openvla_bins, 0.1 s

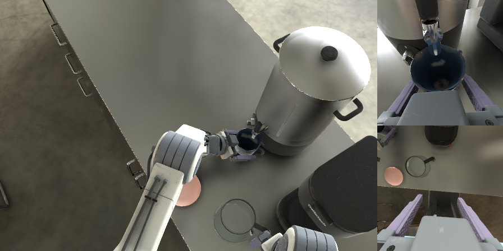R 163 287 683, -2 44 90, 52 77 -36, 80. L 199 70 1138, 71 6 70, 33 85 -41, 80. Camera 1084, 2 -44 -90

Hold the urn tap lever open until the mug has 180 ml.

128 128 128 128 128 128 255 121 127 122 128 128 128 255
